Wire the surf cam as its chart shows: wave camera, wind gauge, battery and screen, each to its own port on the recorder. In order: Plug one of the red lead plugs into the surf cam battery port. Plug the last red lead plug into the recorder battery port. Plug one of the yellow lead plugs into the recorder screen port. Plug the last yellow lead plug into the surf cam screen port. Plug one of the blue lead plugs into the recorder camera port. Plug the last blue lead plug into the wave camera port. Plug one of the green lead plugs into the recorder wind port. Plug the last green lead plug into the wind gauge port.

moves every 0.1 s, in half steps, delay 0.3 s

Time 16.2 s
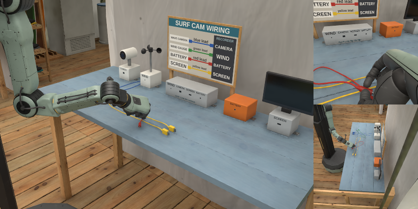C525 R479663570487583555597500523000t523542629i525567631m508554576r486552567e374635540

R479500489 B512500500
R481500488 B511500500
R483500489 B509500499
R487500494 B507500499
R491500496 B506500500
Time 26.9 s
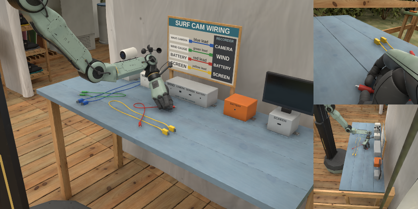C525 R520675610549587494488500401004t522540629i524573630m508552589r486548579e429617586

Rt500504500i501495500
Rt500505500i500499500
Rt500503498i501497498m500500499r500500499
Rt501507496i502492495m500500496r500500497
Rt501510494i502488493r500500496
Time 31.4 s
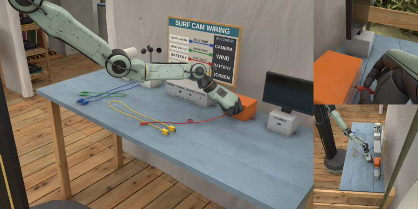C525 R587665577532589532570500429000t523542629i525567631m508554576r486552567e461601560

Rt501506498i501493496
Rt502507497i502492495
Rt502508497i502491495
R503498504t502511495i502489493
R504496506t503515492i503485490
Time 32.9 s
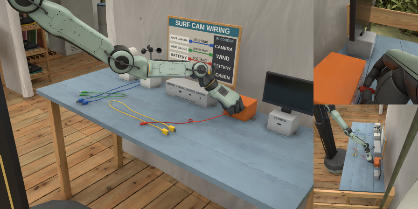C525 R589665578532589532570500428000t520543628i524567632m508554576r486552567e464597562

R506494514
R505494513
R503496508
R502498501t505511495i503486491
R502498501t502504498i501495497
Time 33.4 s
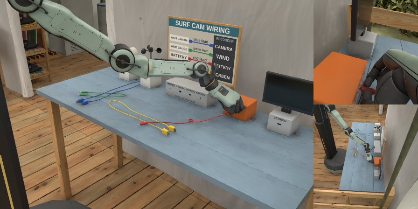C525 R589665579532590531570500429000t519543628i524567632m508554576r486552567e465596563

R502498501t499500500i500501500
Rt500499500
Rt500499500i500501500
Rt500498500i500501500
R500500500t500497500i500503500
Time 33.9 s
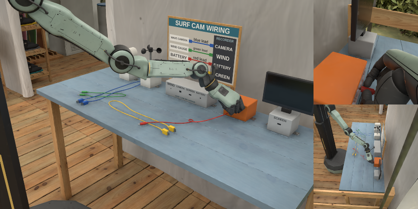C525 R589665579532589531570500429000t519543628i524568632m508554576r486552567e465597562

Rt501496500i499506499m500499505r500498504
Rt502498500m500498509r500499506
Rt502500500m500498509r500499506
Ri500500499m500500507r500499507
R495500497t501500500m500500505
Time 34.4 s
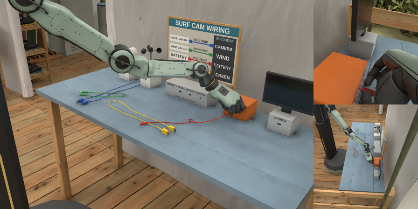C525 R589665579532589531570500429005t520539628i524573631m508553579r486550570e465597562

R490500493i500499500r500499504
R491500491r500499502
hold
R499500497m500501501r500500501
Rt500501500i500498500
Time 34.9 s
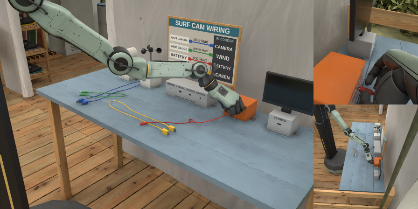C525 R588664578532589531570499429005t522539628i524574631m508552589r486549579e463599562

Rt500504500i500495500
Ri501495500
Rt501504501i501495500
Rt501498500i501495500
Rt500499499i500499499
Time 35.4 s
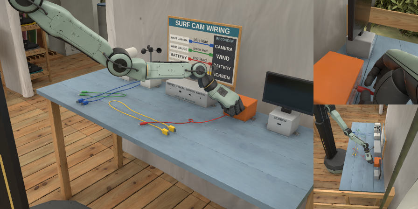C525 R588665577532589531570500429001t522541628i524570631m508553590r486549580e462600561

Rt501506496i501495496m500500498r500500498
Rt501514493i502490493m500499496r500500496
Rt502517492i503485491
Rm500500496r500500496
Rt502518491i503484490m500500496r500500497
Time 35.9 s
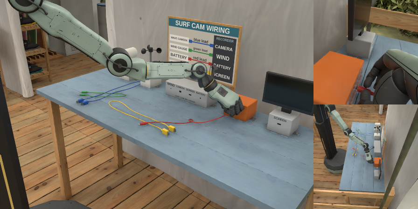C525 R588665577532589531570500429000t522541628i525567630m508553588r486549579e462600561

Rm500500496r500500497
Rm500500496r500501497
hold
Rm500500496r500501497
R498502504
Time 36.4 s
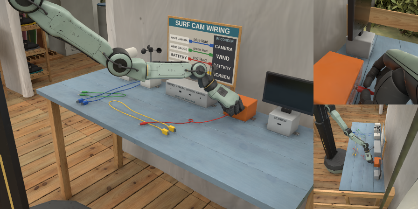C525 R588665577532589531570500429000t522542629i526567631m508552582r486549573e462600561

R497504505m500501497r500501497
R501502507
R503502508
R505500512
R507500513
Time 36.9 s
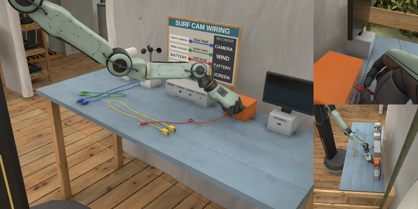C525 R588665577532589531570500429000t522542629i526567631m508553577r486551568e462600561

R507500513
R508500511500500500500
R508500515
R507500517t506517490i502485492m500501499r500501500
hold
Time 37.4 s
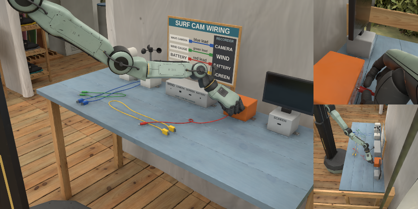C525 R588665578532589531570500429000t519542629i526567630m508553576r486551568e464598562

R503504499t503510496i501491496
R499504497t501496503i499503504m500498514r500497512
Rt502499502i499502503
Rt502501500i499501501m500500509r500498507
Rt502504498i500499500m500501500r500500499
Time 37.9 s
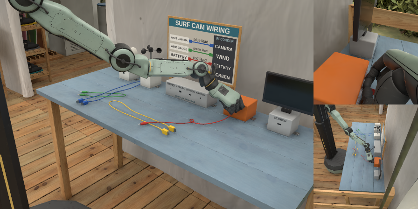C525 R590664580532589531570500429000t521548626i527560627m508554576r486551568e465596563

Rt501505498m500500497
R496504496t501502499i499501501m500500498
R493502492t501497500i499508502m500500501r500500501
R489500486t501491502i498514502m499500503r500500503
R486496484t500490503i498514502r500500503
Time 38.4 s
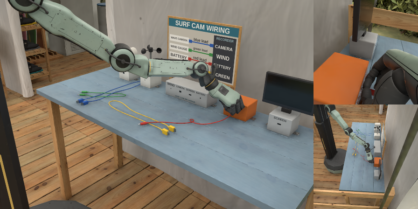C525 R590664580532589531570500429000t522546628i526561628m508553586r486548577e465596563

R484494483t500493501i499509501m500500502
R484492483t500497499i499503500
R486494484
R490496488
R495498493
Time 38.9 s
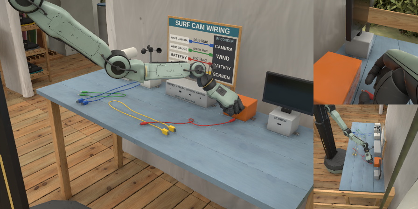C525 R586663576532589531570500429009t522536630i524577631m508552589r486548580e461602561

hold
hold
hold
R493498492
R484496483
R474496471
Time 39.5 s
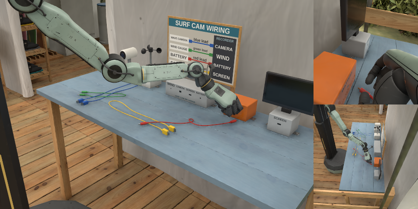C525 R584663574532589531570500429010t522536629i523577631m508552589r486548580e457606559

R468494466
R465496463
R467496463
R472496471
R480498477
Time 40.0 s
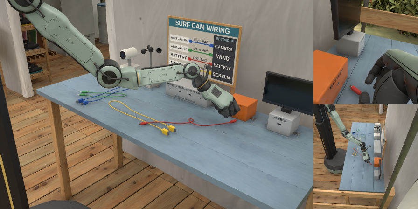C525 R579662568532589531570500429010t522536629i523577631m508552589r486548580e451612556

R490500488
hold
hold
hold
hold
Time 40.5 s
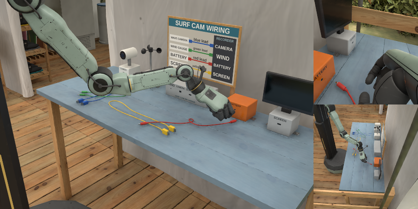C525 R572661561532589531570500429010t522536629i523577631m508552589r486548580e444617552

R498500499 B501500500
R493500496 B504500500
R486500493 B507500500
R483502489 B510500500
R483502489 B511500500
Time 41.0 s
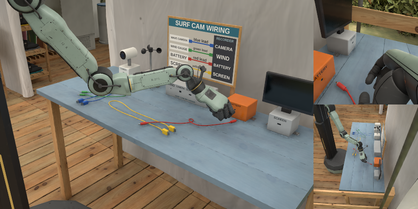C525 R572661561532589531570500429010t522536629i523577631m508552589r486548580e444617552

R484500492 B511500500
R486500493 B508500500
R492498494 B505500500
hold
R498500499
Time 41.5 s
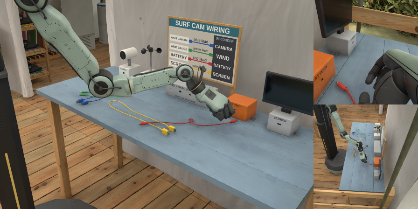C525 R572661561532589531570500429010t522536629i523577631m508552589r486548580e444620553

hold
hold
R504500504504506496500
R511502510509514491500
R519512516511526487500
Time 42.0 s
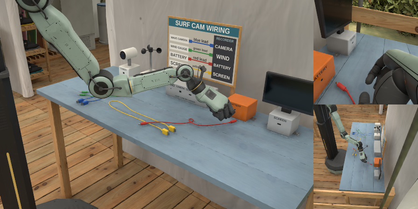C525 R572661561532589531570500429010t522536629i523577631m508552589r486548580e445621554

R525518517510534485500
R523516516509530487500
R518512513504520491500
R508506506502510496500
hold
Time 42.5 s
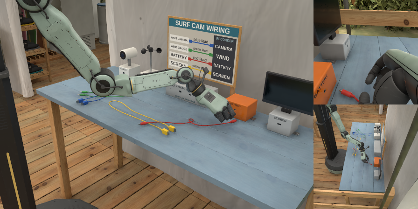C525 R578663564547583530554500416010t522536629i523577631m508552589r486548580e446620557

R500498500
hold
R502502501
R510508507498500504500
R520514514495502506500
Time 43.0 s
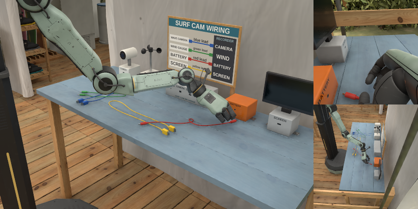C525 R579664565552581528548500412010t522536629i523577631m508552589r486548580e448618559

R529522519493500510500
R531530522494500513500
R525530517496500509500
R513528509497500505500
R504520504
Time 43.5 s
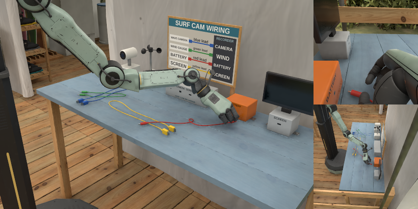C525 R584669568547585525548500412010t522536629i523577631m508552589r486548580e454613561

R501512503
R500506500
hold
hold
Rt500503500i500497500
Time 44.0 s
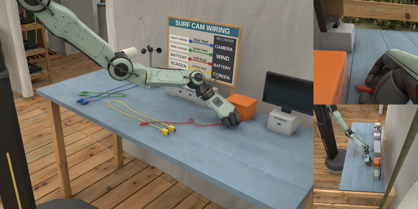C525 R587675570544587524548500412010t522536629i523577631m508552589r486548580e463605564

Rt500505500i501495500
Ri501495500
Ri501495500
Ri500495500
Rt500501500i500495500
Rt500503500i501495500
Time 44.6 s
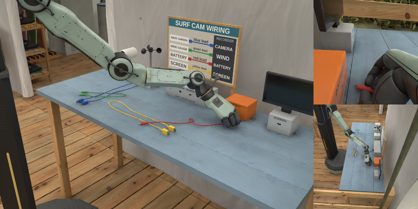C525 R587675570544587524548500412003t522540629i524572631m508552589r486548580e463605564

Rt500504500i500499500
Rt500502498i500498498
Rt501505497i501494496m500500497r500500497
Rt501508495i502490494m500499496r500500496
Rt501506497i502493496m500500496
